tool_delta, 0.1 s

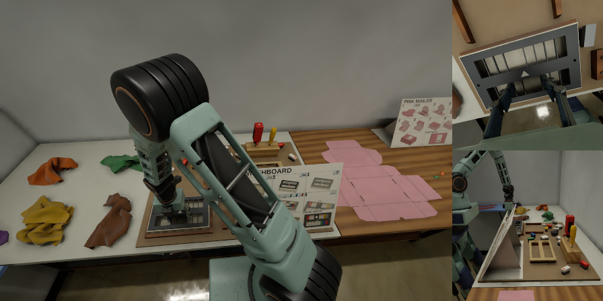R -201 713 288, 1 100 0, 100 -1 8, 69. Base. Camera 780, 0 73 69, 100 0 0

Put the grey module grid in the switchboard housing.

R499498500500500500492
